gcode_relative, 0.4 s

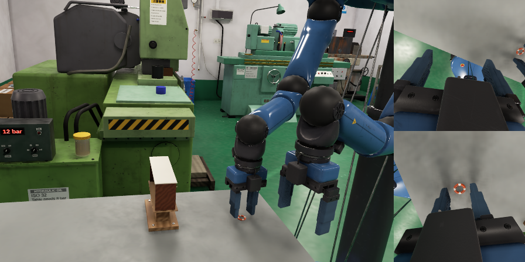R 583 74 876, 0 0 -100, 100 -9 0, 39. L 585 269 979, 0 0 -100, 0 -100 0, 94. Camera 1055 667 1322, -45 -84 -30, -89 46 5

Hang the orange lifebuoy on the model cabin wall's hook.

T1 G91 G1 X0.4 Y-0.1 Z-10.7 A-0.1 B0.1 C0.1 S32.8
T2 G91 G1 X0.0 Y-0.1 Z0.0
